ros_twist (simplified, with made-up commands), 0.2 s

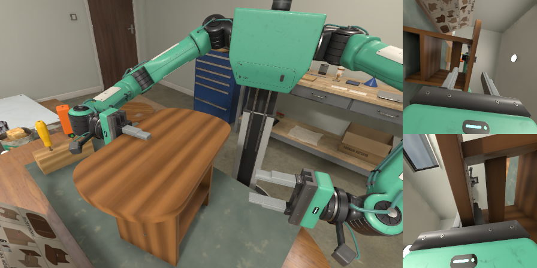R 693 -205 471, 2 100 0, 0 0 -100, 18. L 721 84 463, 11 -99 0, 0 0 100, 56. Base. Camera 1054 76 772, -80 -29 -53, -38 92 6

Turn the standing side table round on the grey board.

right_twist: {linear: {x: -0.003, y: 0.003, z: 0.017}, angular: {x: -0.01, y: 0.01, z: -0.02}}
right_gripper: {position: 0.000}
left_twist: {linear: {x: 0.000, y: 0.000, z: 0.000}, angular: {x: 0.00, y: 0.00, z: 0.00}}
left_gripper: {position: 0.056}
cmd_vel: {linear: {x: 0.000, y: 0.000}, angular: {z: 0.00}}
